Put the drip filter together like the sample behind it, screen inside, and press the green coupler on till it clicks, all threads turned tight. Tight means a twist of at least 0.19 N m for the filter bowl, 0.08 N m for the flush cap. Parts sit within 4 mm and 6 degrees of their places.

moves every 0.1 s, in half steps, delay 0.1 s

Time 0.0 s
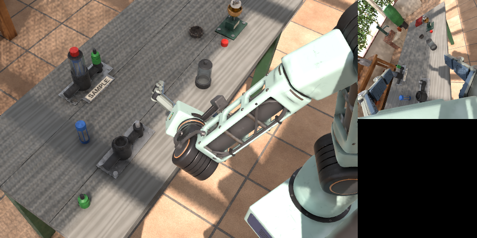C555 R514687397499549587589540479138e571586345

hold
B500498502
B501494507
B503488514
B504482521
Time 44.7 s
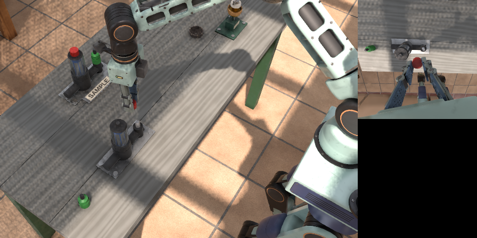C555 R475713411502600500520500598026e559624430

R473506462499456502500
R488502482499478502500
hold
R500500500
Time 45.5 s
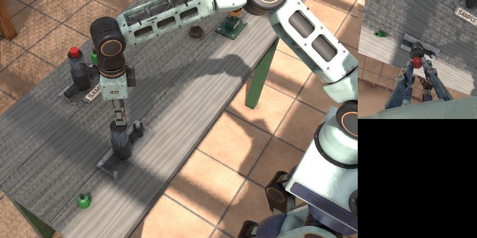C555 R470714404501600500490501600026e552629427

R487524501
R490528502499500502500
R495524502e496516509
R499516502
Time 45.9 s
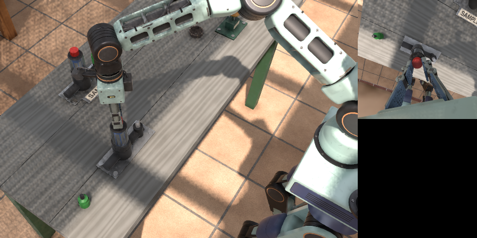C555 R467720404501600499490501600026e550632426

R500508500
R500506500
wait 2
R500504500500550500500
R500502500500600500500
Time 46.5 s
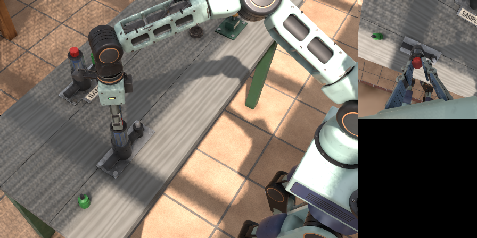C555 R467720404500600499490501599026e550634427

R500502500500618500500
R500502500500616500500
R500502500500618500500e498482480
R500502500500620500500
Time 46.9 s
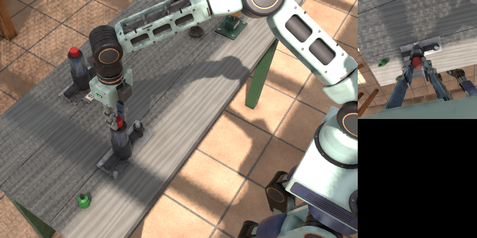C555 R467721404500600499565501576026e550629423

R500502500500618500500
R500502500500616500500
R500502500500618500500
R500502500501618498500
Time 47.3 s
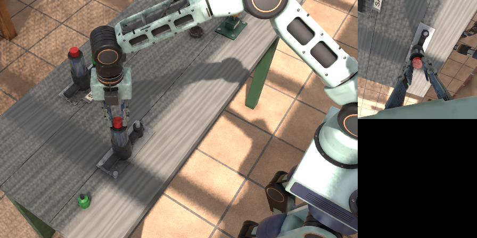C555 R467721404500600499600500496026e550624417

R500502500501618498500e497490477
R502502501500616500500
R502500501500620500500
R501500498500618500500
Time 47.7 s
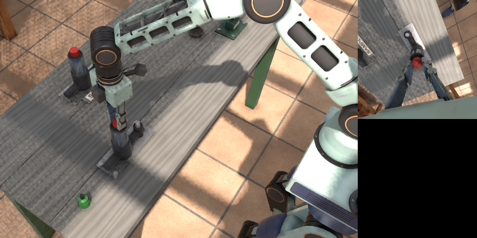C555 R467721404500600500559500419026e549621412

R501500498500618500500
R501500498500618500500
R501500498500616500500
R501500498500616500500
